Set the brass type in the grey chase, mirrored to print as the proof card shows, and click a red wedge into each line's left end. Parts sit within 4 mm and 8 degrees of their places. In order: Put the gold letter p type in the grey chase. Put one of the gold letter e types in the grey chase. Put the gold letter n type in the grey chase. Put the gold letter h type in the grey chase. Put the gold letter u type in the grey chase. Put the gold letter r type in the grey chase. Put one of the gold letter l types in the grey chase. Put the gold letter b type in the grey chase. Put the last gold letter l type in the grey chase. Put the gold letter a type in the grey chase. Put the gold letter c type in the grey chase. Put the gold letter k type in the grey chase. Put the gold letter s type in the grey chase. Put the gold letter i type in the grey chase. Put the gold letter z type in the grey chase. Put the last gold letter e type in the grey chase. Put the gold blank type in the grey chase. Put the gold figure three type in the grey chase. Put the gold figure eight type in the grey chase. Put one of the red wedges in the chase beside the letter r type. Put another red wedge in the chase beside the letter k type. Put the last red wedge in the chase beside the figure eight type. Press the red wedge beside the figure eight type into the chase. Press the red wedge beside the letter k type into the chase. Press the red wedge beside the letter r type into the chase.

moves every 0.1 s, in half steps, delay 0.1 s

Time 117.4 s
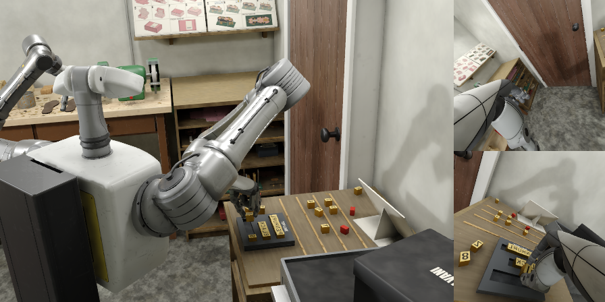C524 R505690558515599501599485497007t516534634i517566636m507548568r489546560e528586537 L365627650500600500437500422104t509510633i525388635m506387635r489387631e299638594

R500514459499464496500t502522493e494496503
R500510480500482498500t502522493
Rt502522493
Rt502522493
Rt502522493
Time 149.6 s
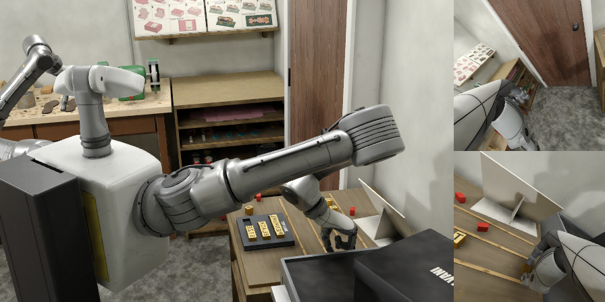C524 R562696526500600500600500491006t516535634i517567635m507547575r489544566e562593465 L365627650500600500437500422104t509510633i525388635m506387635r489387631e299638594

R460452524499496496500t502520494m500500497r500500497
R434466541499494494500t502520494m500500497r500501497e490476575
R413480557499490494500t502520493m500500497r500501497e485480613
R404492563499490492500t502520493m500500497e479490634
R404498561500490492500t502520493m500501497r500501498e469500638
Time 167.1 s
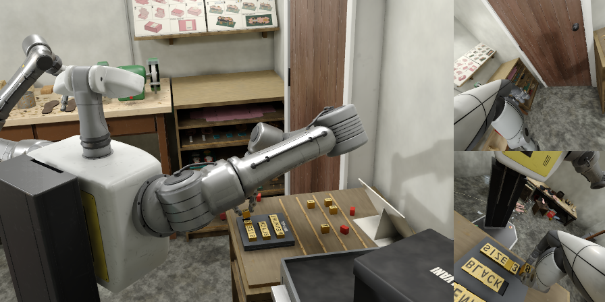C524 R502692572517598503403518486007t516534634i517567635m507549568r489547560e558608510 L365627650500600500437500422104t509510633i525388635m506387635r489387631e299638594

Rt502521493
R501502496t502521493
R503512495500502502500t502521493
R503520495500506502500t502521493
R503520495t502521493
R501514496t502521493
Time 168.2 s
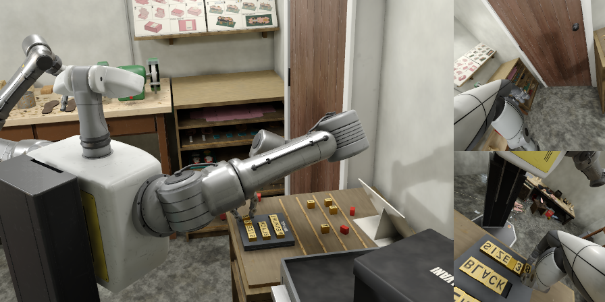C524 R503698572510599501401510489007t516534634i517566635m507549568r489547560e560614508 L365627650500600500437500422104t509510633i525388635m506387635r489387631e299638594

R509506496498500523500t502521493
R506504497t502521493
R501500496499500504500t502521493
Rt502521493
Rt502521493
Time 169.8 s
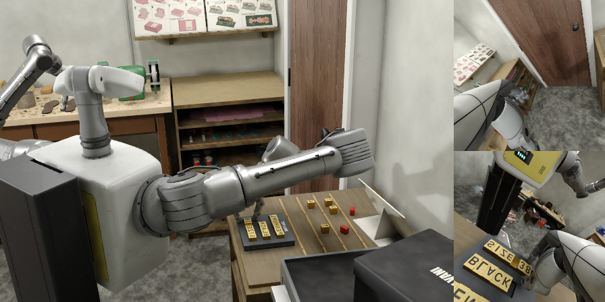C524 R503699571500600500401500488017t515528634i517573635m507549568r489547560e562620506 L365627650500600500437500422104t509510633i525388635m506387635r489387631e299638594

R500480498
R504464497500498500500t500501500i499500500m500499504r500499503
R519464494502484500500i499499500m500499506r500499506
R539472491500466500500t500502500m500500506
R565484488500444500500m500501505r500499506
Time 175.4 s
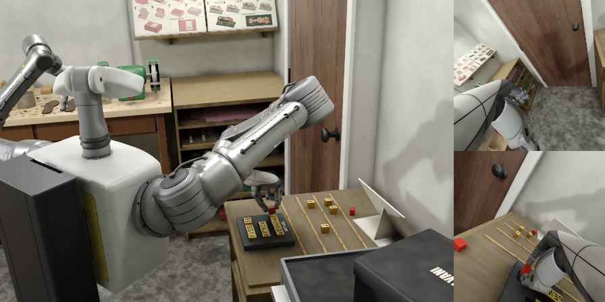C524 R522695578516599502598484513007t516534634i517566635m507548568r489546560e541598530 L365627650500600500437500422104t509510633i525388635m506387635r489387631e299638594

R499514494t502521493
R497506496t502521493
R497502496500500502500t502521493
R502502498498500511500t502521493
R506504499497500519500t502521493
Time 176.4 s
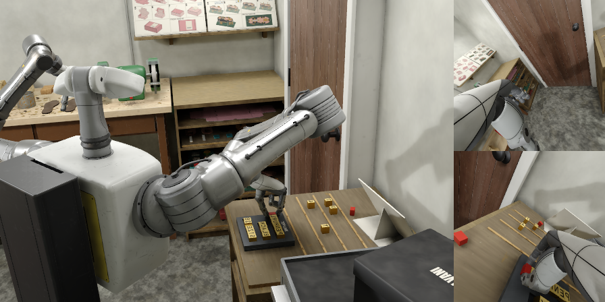C524 R523699578500600500599500513007t516534634i517566635m507548568r489546560e547601524 L365627650500600500437500422104t509510633i525388635m506387635r489387631e299638594

Rt502520493
Rt501515495i502485495
Rt501505499i501495499
Rt500499500i500501500
hold
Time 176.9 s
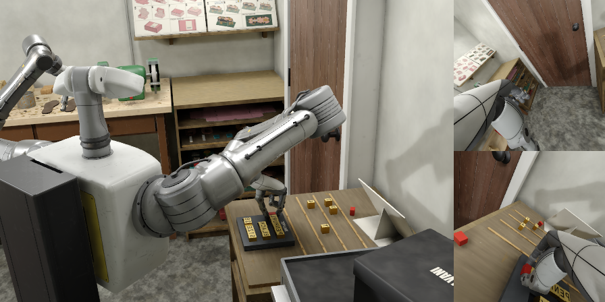C524 R523699578500600500599500513009t516532634i517567635m507548568r489546560e548601524 L365627650500600500437500422104t509510633i525388635m506387635r489387631e299638594

Ri500501500
Rt500500499i500501500
Rt500498500i500504500
Rt500497500
Ri499504500
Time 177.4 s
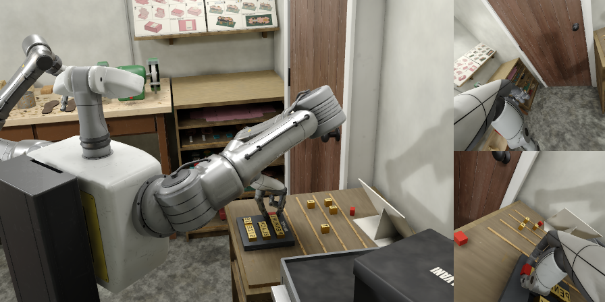C524 R523699578500600500599500513013t515530634i517570635m507548568r489546560e548601524 L365627650500600500437500422104t509510633i525388635m506387635r489387631e299638594

Rt500499500i499504500
R499496496
R499480496
R500464500500496500500m500499503r500499503
R498462513500484500500i500499500m500499506r500499506
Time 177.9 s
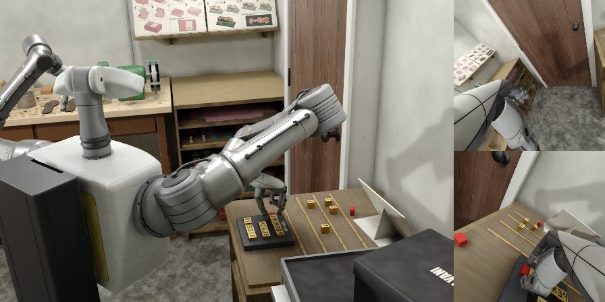C524 R523695578500600500599500514015t515529634i516573635m507548568r489546561e548598523 L365627650500600500437500422104t509510633i525388635m506387635r489387631e299638594

R493470528500468500500m500500506r500499506
R491482547500448500500m500500503r500499506
R487490561500432500500t500499500m499500502r500499505
R486494568502426500500m499500502r500499504e506496491
R484496568502424502500e508502490
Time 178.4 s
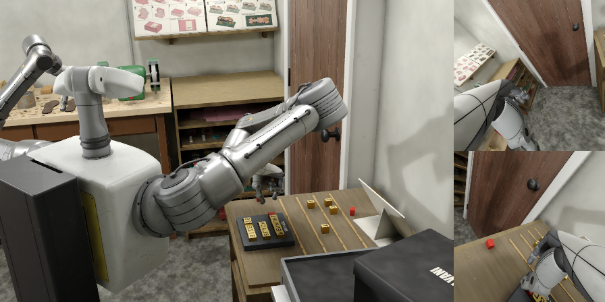C524 R520691592500600499580500560015t515529634i516573635m507547575r489544570e548595520 L365627650500600500437500422104t509510633i525388635m506387635r489387631e299638594

R485498570502422502500m500500502e511510492
R486500568502422502500m500500502r500500501
R486504566502424502500m500500502
R488510563502430502500m500500502
R491514549504446501500m500500502
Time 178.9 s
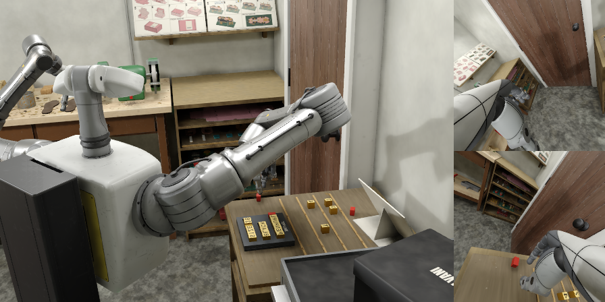C524 R516693612501600499517501598015t515528634i516573635m507547577r489544571e550600521 L365627650500600500437500422104t509510633i525388635m506387635r489387631e299638594

R496516531504464501500m500500502
R498510513m500500503
R498502502502496502500
hold
hold
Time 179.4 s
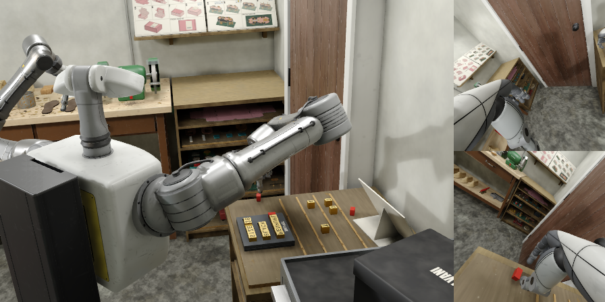C524 R515694615501600500506500600015t515528634i516573635m507546580r489544571e551605522 L365627650500600500437500422104t509510633i525388635m506387635r489387631e299638594

R495522495500498502500
R493542493
R495540493
R497522496
R497510496t500504500i500497500
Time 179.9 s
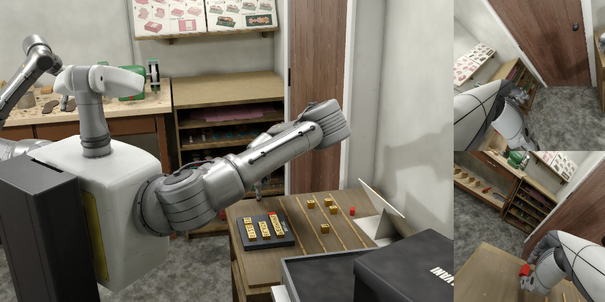C524 R514702615500600500505500600015t515528634i516573635m507546580r489544571e551609523 L365627650500600500437500422104t509510633i525388635m506387635r489387631e299638594

hold
Ri500497500
Rt500503500i500496500
hold
Rt500503500i500496500
Rt500503499i501497499
Rt501511497i502489497m500500497r500500497
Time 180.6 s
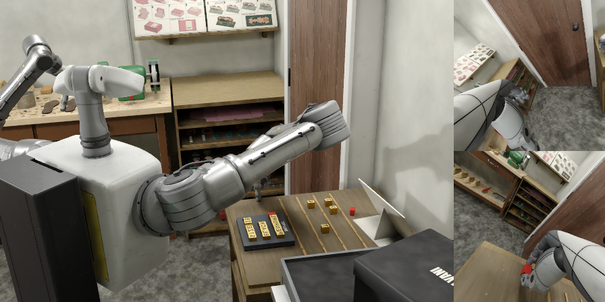C524 R514702615500600500505500600009t516533634i516568635m507547580r489544571e551609523 L365627650500600500437500422104t509510633i525388635m506387635r489387631e299638594

Rt502518494i503482494
R502494498t502520493i503481493m500500496r500500497
R502474498t502520493i503481493m500500497r500500497
R501454494t502520494m500500497r500500497
R498446478502514500500t502519494m500500497r500500497e495454487
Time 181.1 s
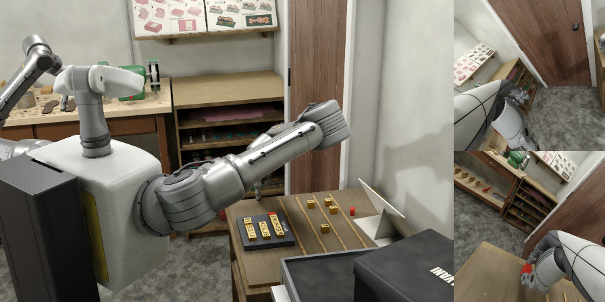C524 R514697615500600500505500600006t516534633i517567635m507547575r489544567e551606522 L365627650500600500437500422104t509510633i525388635m506387635r489387631e299638594

R498450458504532499500t502520494m500500497r500501497
R498464435504552499500t502520493m500500497r500501497
R496480417506568499500t502520493m500500497r500501497
R499490411507576495500t502519493m500500497r500501497
R499496409507578493500t502519493m500500497
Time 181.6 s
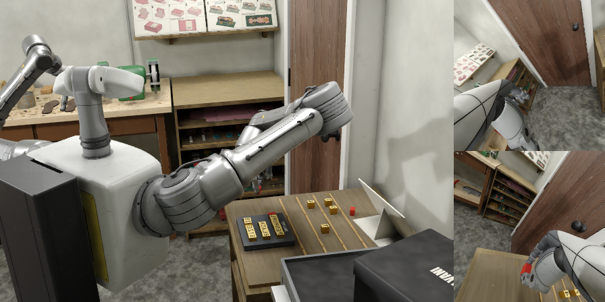C524 R514690600501600505546495589006t516535634i517567635m507547571r489545562e550595518 L365627650500600500437500422104t509510633i525388635m506387635r489387631e299638594

R497500409505580493500t502519494m500501497r500501498
R497502409503578493500t502519494
R497504411502576491500t502519494m500501499
R498510417500572490500t502520493
R498514435499556492500t502520493
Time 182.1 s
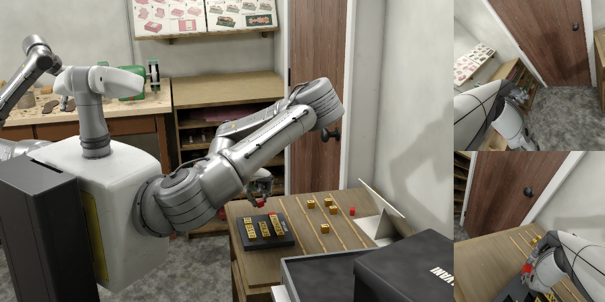C524 R513690577511599506592487536007t516535634i517567635m507548568r489546560e545598527 L365627650500600500437500422104t509510633i525388635m506387635r489387631e299638594

R498516458499536494500t502520493
R498510478497518496500t502519493
Rt502519493
Rt502519494
Rt502519494
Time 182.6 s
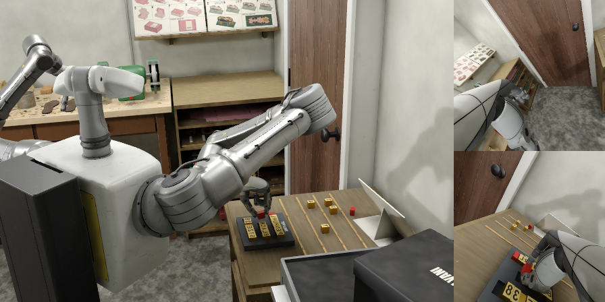C524 R513692569515599502598484514007t516535633i517567635m507548568r489546560e543601530 L365627650500600500437500422104t509510633i525388635m506387635r489387631e299638594

R499502496t502519494
R499514496t502520493
R499524494t503520493
R499522494t503520493
R499514496t503519494
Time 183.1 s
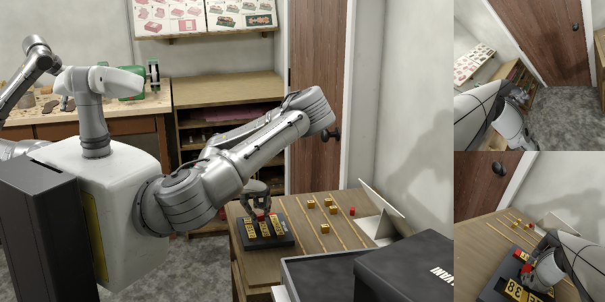C524 R513696569515599502598484514007t516535634i517567635m507548568r489546560e543604532 L365627650500600500437500422104t509510633i525388635m506387635r489387631e299638594

R497506496t503519494
R497502496500502502500t503519493
R500502498500502510500t503519493
R506506499497500519500t503519494e525498471
R508508499498500521500t502518494
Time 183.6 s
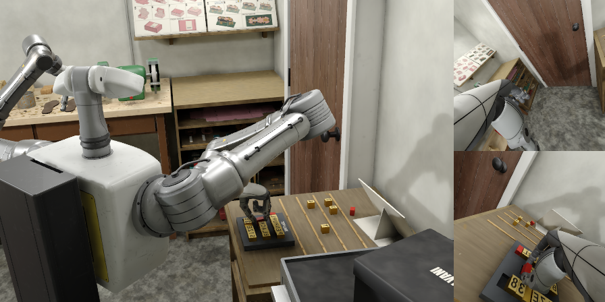C524 R513698569511599501599489513006t516536633i517568635m507548568r489546560e545605529 L365627650500600500437500422104t509510633i525388635m506387635r489387631e299638594

R508508499497500519500t502517495
Rt502518494i503479492
R500500498501500504500
hold
hold
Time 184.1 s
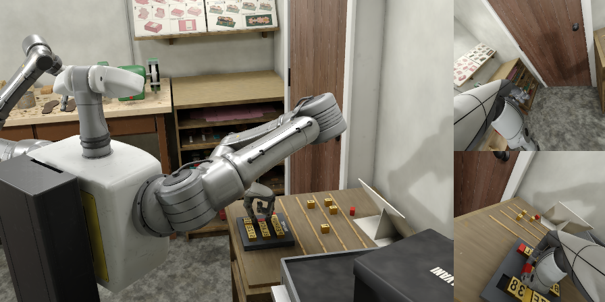C524 R513699569500600500599500513007t516535634i517567635m507548568r489546560e549605525 L365627650500600500437500422104t509510633i525388635m506387635r489387631e299638594

Rt502514495i503485495
Rt501505499i501495499
Rt500499500i500501500
hold
Rt500499500i500501500
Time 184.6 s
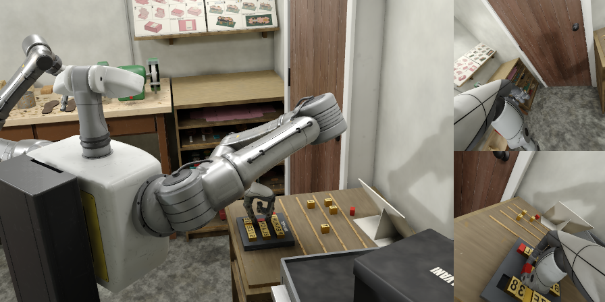C524 R513699569500600500599500513009t516534634i517569635m507548568r489546560e549605525 L365627650500600500437500422104t509510633i525388635m506387635r489387631e299638594

Rt500499500
Rt500497500i500502500
hold
Rt499496500i499502500
hold
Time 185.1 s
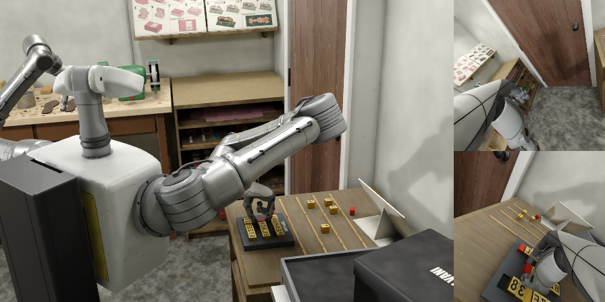C524 R513699569500600500599500513009t516534633i517570635m507548568r489546560e549605524 L365627650500600500437500422104t509510633i525388635m506387635r489387631e299638594

R501498496t499495500i499502500
R501482496t499495501i500502500
R504464497500498500500t499495501
R523462504496490499500i500499500
R547472511489478498500i500499500m500499505r500498504
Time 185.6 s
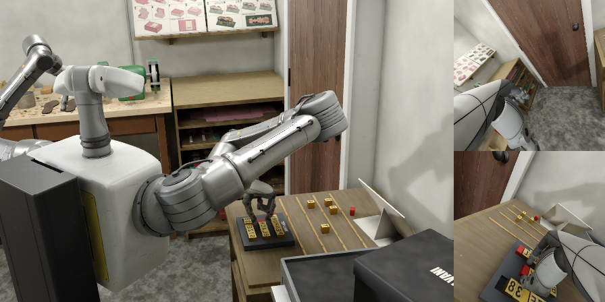C524 R515694569500600499599500517015t515529634i516572635m507548568r489546560e550601521 L365627650500600500437500422104t509510633i525388635m506387635r489387631e299638594

R579484520483464495500t500501500m500499506r500499506
R605490527480452492500i500501500r500500507
R615494529478448490500t500501500m500500503r500499506
R615498527479448488500m500500502r500499505
R613500527481446483500t500499500m500500502
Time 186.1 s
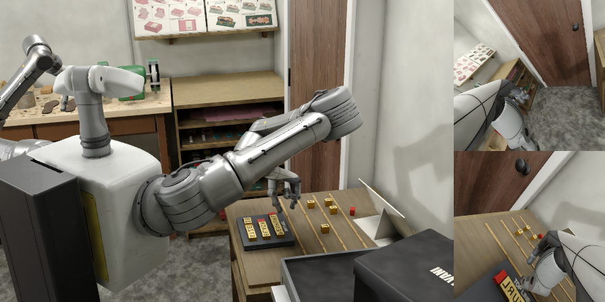C524 R539691575509598483586501551014t515529634i516573635m507547574r489544568e556597508 L365627650500600500437500422104t509510633i525388635m506387635r489387631e299638594

R613500527482446481500m499500502r500499502e511496471
R613500527486446480500m499500502e510500476
R611500528488446480500m500500502
R610506524490448478500m500500502
R604512521492452477500m500500502
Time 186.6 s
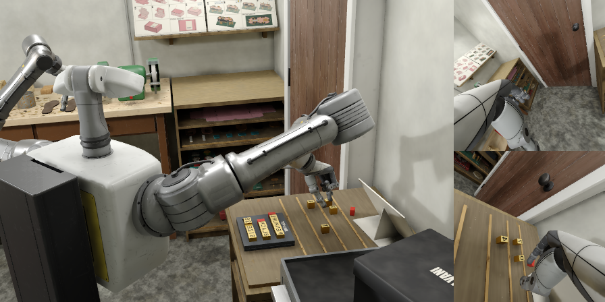C524 R574692584539590479547501588015t515528634i516573635m507547577r489543571e559598500 L365627650500600500437500422104t509510633i525388635m506387635r489387631e299638594

R578518516495462483500m500500502
R551520509498476488500m500500502
R523512504501488494500m500501502
hold
hold
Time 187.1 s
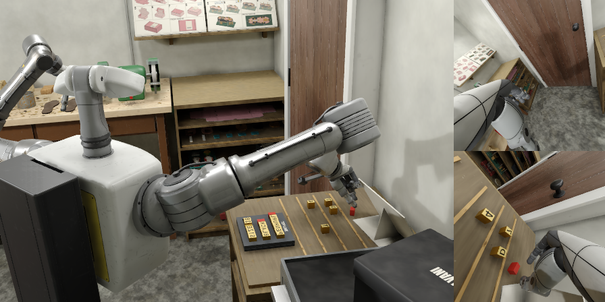C524 R587695587551585485528500596015t515528634i516573635m507547580r489543571e561601499 L365627650500600500437500422104t509510633i525388635m506387635r489387631e299638594

hold
R498520498
R496538499500502500500
R498536498
R498522498
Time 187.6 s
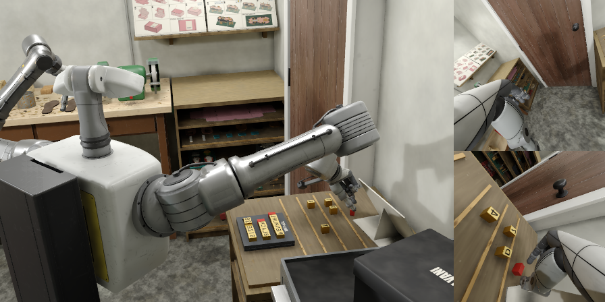C524 R586701587551585485529500596015t515528634i516573635m507547580r489543571e561605501 L365627650500600500437500422104t509510633i525388635m506387635r489387631e299638594

R497510496t501504501i500497501
R499500496
Rt501504500i500496500
Rt501505500i500494500
Rt501505500i501494500
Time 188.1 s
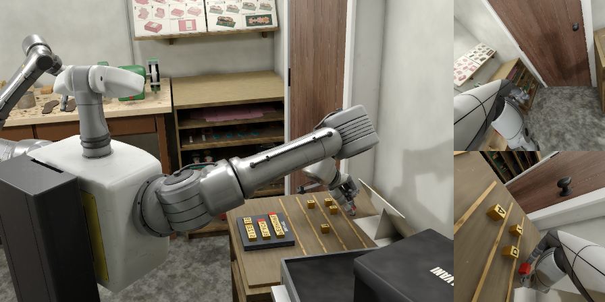C524 R586703587551585485529500596009t516533634i516569636m507547580r489543571e561606501 L365627650500600500437500422104t509510633i525388635m506387635r489387631e299638594

Rt500501500i500498500
Rt500509497i501492497m500500499r500501499
Rt501517494i502484494m500500496r500500497
Rt502522492i503480492
R500496498t502521493m500500497r500500497
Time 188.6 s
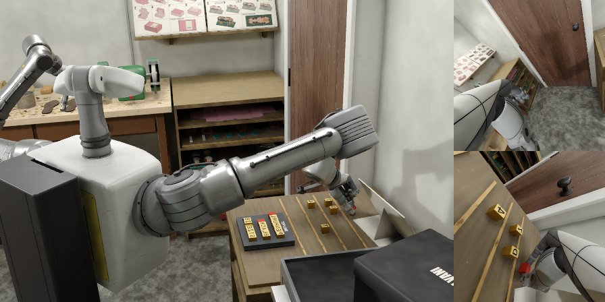C524 R586703587551585485529500596007t516534634i516567635m507547578r489543569e561606501 L365627650500600500437500422104t509510633i525388635m506387635r489387631e299638594

R500476498t502521493i504479493m500500497r500500497
R497454496t502521493m500500497r500500497
R478444494502508500500t502521493m500500497r500500497
R453448491504520499500t502521493i502479492m500500497r500501497
R423464490504532499500t502521493m500500497r500501497
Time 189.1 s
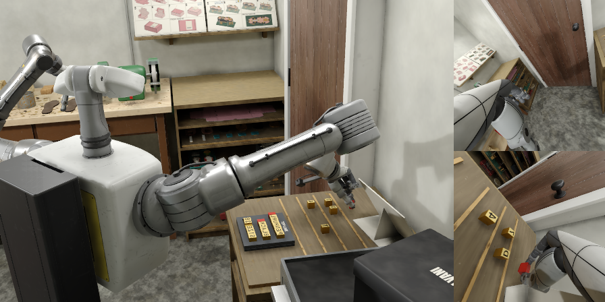C524 R583694586550585484533499594007t516535634i518567636m507548573r489543565e560599500 L365627650500600500437500422104t509510633i525388635m506387635r489387631e299638594

R398478489504540499500t502522493m500500497r500501497e467480563
R386490489504544497500t502522492m500500497r500501498
R384496487503546495500t502522492m500500497
R385500485503546495500t502522492m500501498r500502499
R385500485503546495500t502521492
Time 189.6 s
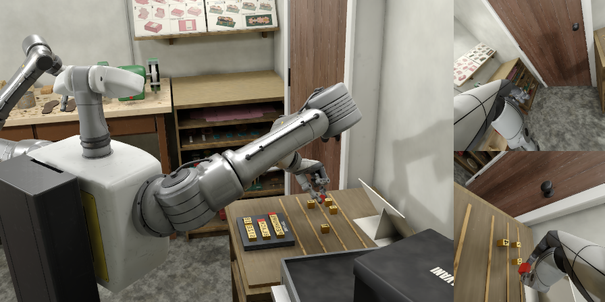C524 R555689583543585470565494576007t516535634i516567636m507548569r489545561e550596519 L365627650500600500437500422104t509510633i525388635m506387635r489387631e299638594

R385500485501546496500t502521493
R385500485501546496500t502521493
R385500485501546496500t502521493e421510586
R387500485501546496500t502521493e396484587
R390504486501544494500t502522492e383476581
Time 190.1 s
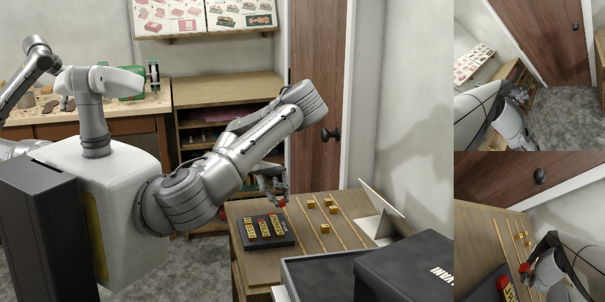C524 R524690579531585457590489542007t516535634i517567635m507549568r489547560e530597541 L365627650500600500437500422104t509510633i525388635m506387635r489387631e299638594

R396508487501542494500t502522492e387486570
R420514489499534496500t502521493e410496552
R449516491500522498500t502521493e437500532
R477510494t502521493e466502517
R493504497500504502500t502521493e489504506
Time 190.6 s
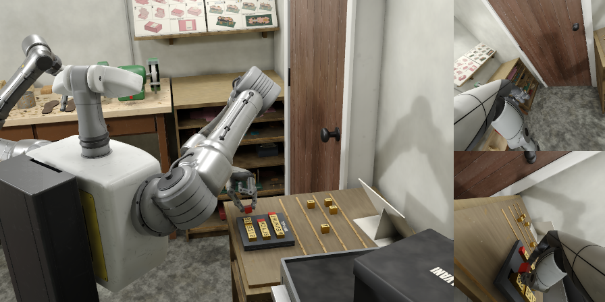C524 R502693577521584450598484514007t516535634i517567635m507549568r489547560e510595553 L365627650500600500437500422104t509510633i525388635m506387635r489387631e299638594

Rt502521493
Rt502521493
R499500496t502521493
R501512494t502521493
R500522492t502521493
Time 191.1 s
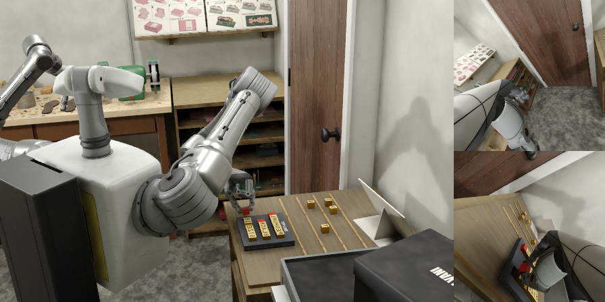C524 R502693577520584450598485514007t516535634i517567635m507549568r489547560e510596553 L365627650500600500437500422104t509510633i525388635m506387635r489387631e299638594

R500522492t502521493
R501516494t502521493
R497508496t502521493
R495502497t502521493
R500502498498500509500t502521493
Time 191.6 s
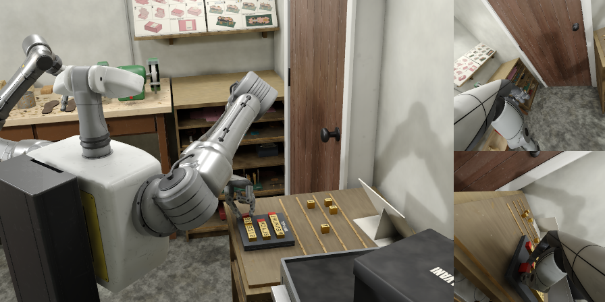C524 R502698576520584450598485514007t516535634i516567636m507549568r489547560e510599554 L365627650500600500437500422104t509510633i525388635m506387635r489387631e299638594

R504504499497500519500t502521493i504479492
R508506499498500523500t502520493
R507508497497500519500t501520493
R504504497500500510500t501520493
R500502498501500504500t502521493
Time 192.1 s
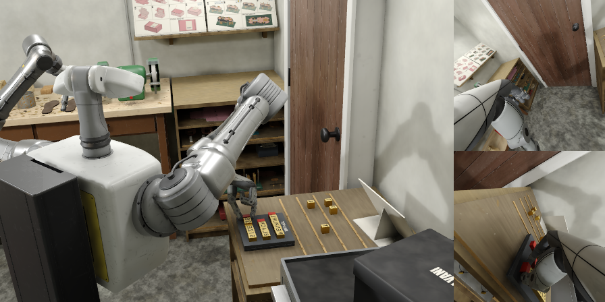C524 R503699576508585448599499514007t516535634i517567635m507549568r489547560e517599551 L365627650500600500437500422104t509510633i525388635m506387635r489387631e299638594

R500502498t502521493
Rt501520493
Rt501516495i502483494
Rt500505499i500494499
Rt500499500i500501500
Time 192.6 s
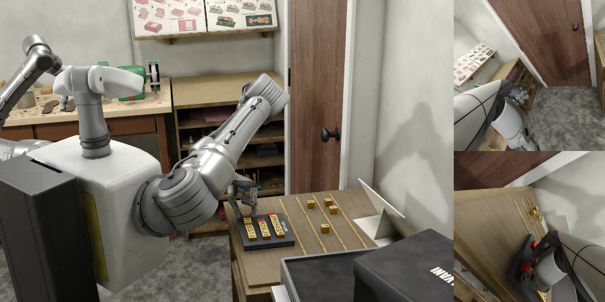C524 R502699576508585448599500514007t516535634i517567635m507549568r489547560e517599551 L365627650500600500437500422104t509510633i525388635m506387635r489387631e299638594

hold
Ri501501500
Rt500500499i501501500
Rt500498500i501503500
Rt499496500i500505500
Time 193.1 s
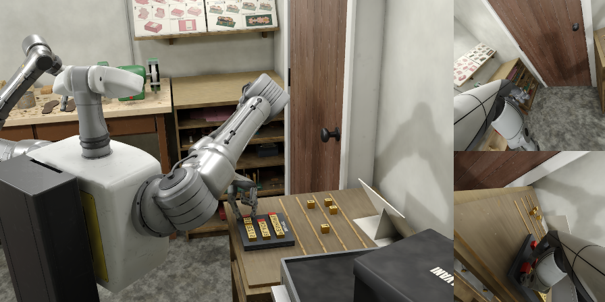C524 R502699576508585448599500514010t516533634i517569635m507549568r489547560e517599551 L365627650500600500437500422104t509510633i525388635m506387635r489387631e299638594

Ri500506500
Rt500498500
R502498498i500505501
R501482496
R501464494502500500500
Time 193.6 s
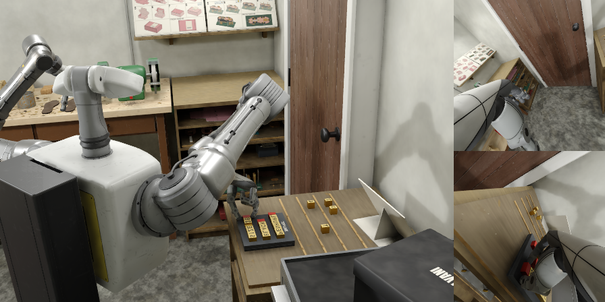C524 R502699576507585448599500514016t515529634i517575636m507549568r489547560e518599550 L365627650500600500437500422104t509510633i525388635m506387635r489387631e299638594

R503458485513498495500i500498500m500499505r500498504
R505462473527496491500i500497500m500498508r500497507
R510466455544494486500t500499500m500498508r500497507
R514468444557494481500m499500506r500499506
R513466439563492478500r500500504
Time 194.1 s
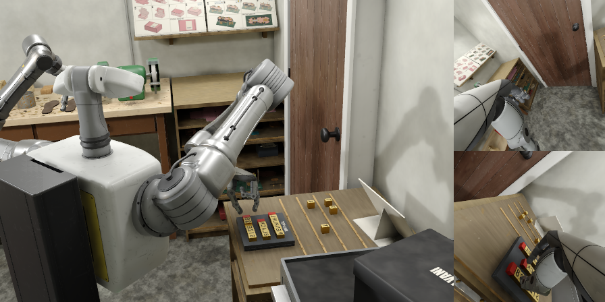C524 R505689569519596478598485516015t515529634i517573636m507546577r489543568e519583542 L365627650500600500437500422104t509510633i525388635m506387635r489387631e299638594

R512466443559494479500m500500502r500500503
R510472457544496484500m500500502
R507482472528498489500m500500502
R503492485513498493500
R503498493504500497500
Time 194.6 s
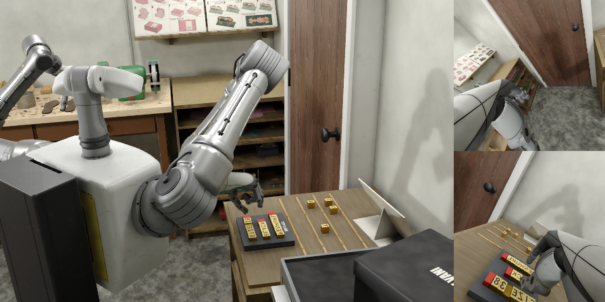C524 R507683561531594513594468511015t515529634i517573636m507547580r489543571e515576540 L365627650500600500437500422104t509510633i525388635m506387635r489387631e299638594

hold
hold
Ri499500500
Rt501507500i499507501m500500506r500500502
Rt505530496i501541496m498512535r500499517
Rt511555484i505564483m497558555r496527551
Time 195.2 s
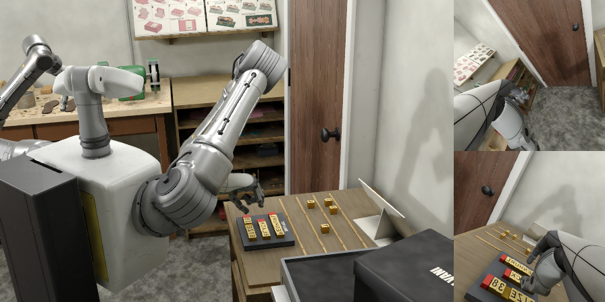C524 R508683561531594514594467511014t516532634i516578637m507546584r489543572e515576541 L365627650500600500437500422104t509510633i525388635m506387635r489387631e299638594

Rt513565469i508564473m497606531r493582551
Rt511549471i509539476m500605494r493606520
R500498498t505523483i508516487r495587482
Rt502507494i505507493m501512491r499531484
Rt500499499i499491509m500493506r500506494
